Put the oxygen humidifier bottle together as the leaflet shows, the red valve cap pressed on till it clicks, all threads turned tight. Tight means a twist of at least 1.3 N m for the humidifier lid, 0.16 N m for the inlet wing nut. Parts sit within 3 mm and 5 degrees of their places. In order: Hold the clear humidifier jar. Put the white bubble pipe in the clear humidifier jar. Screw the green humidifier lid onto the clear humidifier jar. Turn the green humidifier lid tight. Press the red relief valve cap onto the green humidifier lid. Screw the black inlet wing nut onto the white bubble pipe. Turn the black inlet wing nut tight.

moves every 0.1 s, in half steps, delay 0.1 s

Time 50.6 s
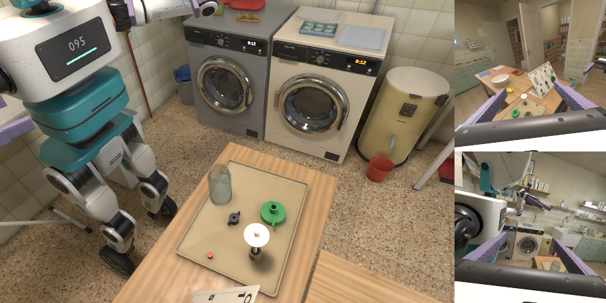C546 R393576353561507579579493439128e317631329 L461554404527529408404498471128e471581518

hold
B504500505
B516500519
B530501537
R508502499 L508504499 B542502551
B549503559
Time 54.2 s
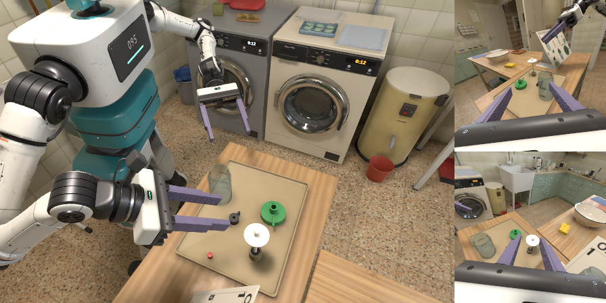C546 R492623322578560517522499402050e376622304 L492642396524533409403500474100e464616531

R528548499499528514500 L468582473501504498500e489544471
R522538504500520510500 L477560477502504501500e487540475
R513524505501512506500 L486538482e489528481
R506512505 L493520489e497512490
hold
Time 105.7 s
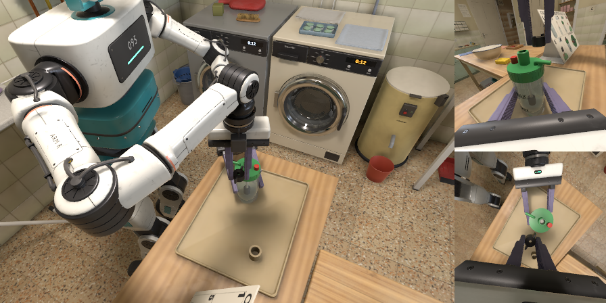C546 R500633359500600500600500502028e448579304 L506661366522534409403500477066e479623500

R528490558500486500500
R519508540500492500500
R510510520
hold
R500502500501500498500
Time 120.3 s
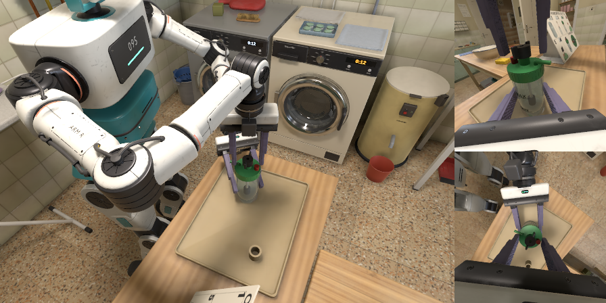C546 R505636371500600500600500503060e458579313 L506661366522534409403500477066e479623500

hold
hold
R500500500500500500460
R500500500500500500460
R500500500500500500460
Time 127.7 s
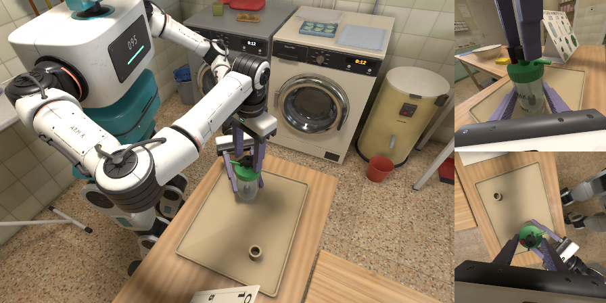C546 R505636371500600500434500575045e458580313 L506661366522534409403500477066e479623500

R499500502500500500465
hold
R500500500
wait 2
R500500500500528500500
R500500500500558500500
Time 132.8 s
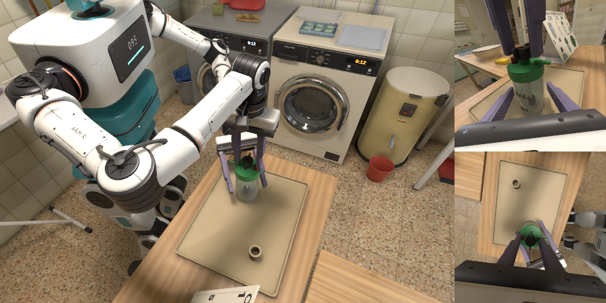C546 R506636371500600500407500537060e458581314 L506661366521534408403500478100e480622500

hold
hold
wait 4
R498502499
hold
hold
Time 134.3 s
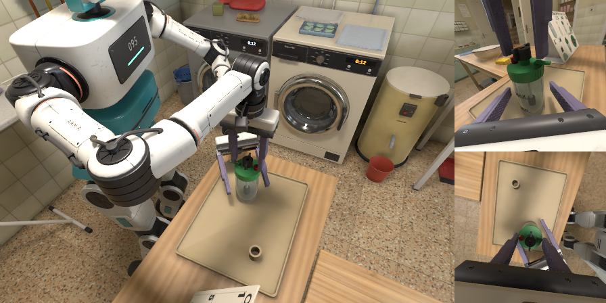C546 R505637371500600500407500537064e457573313 L506661366521534408403500477104e479623500

Re494440508
Re493442509
Re493440515
Re494440521
Re493440525
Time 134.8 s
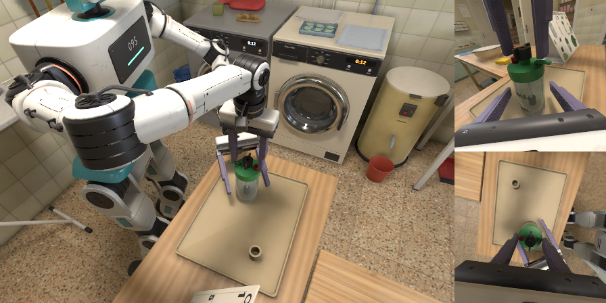C546 R505637371500600500407500537064e456556316 L506661366521534408403500477104e479623500

Re493444528
Re493444532
Re493446535
R501486498 L497500513
R501466498500500497500 L493500532
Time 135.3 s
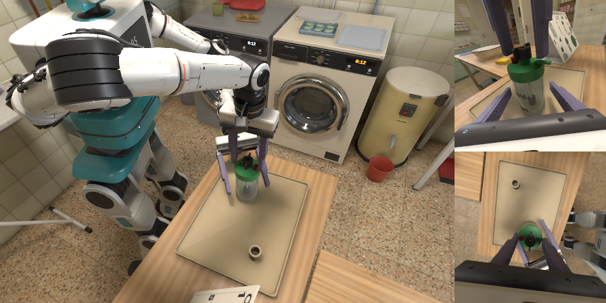C546 R505637371500600500407500537064e454540324 L506661366521534408403500477104e479623500

R491450498500500487500 L488494554
R478440498497500475500 L483486570
R464442497500500464500 L481480576
R454450497504500460500e397438475 L482476575
R456468498503500470500e404428509 L486482560
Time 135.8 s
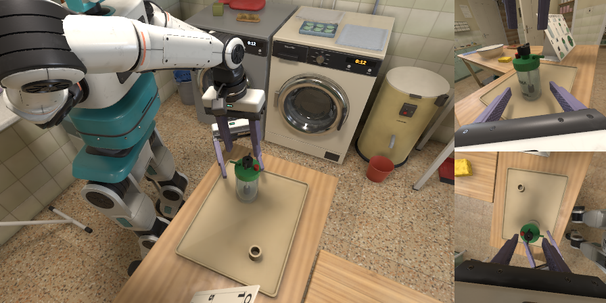C546 R500622370522598500409520537064e435526318 L502658384522534409403500477104e474617520

R464484500504500482500e427434535 L490490543
R480494500e458458531 L497496523
R493498499501500498500 L499500507
R498502499
hold
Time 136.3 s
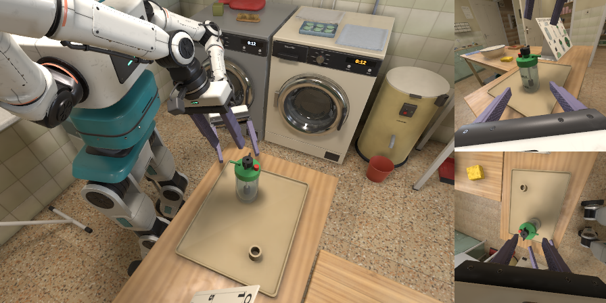C546 R493618370535594503413531538064e424516323 L500655392522534408403500477104e472614525

R500500500499500502500
hold
hold
hold
hold
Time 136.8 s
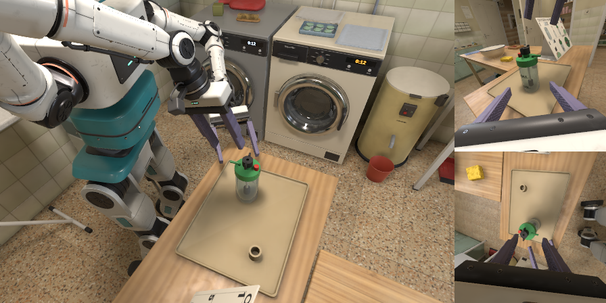C546 R493619370534594503413530538064e424516323 L500656392521534408403500477104e472614525

hold
hold
hold
hold
hold
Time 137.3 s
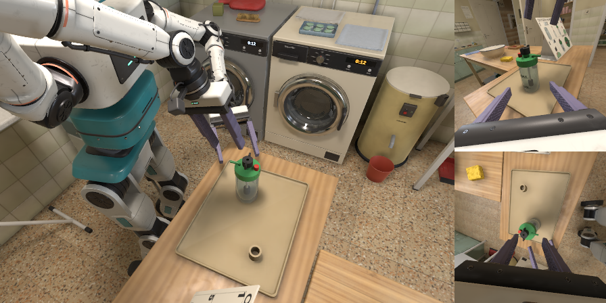C546 R493619370534594502413530538064e424516323 L500656392521534408403500477104e472614525

hold
hold
hold
hold
hold
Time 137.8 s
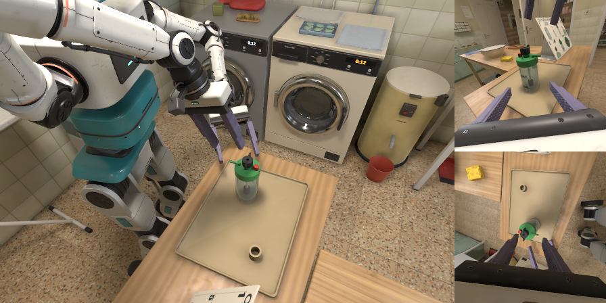C546 R493619370534594502413530538064e424516323 L500656392521534408403500477104e472614525

done
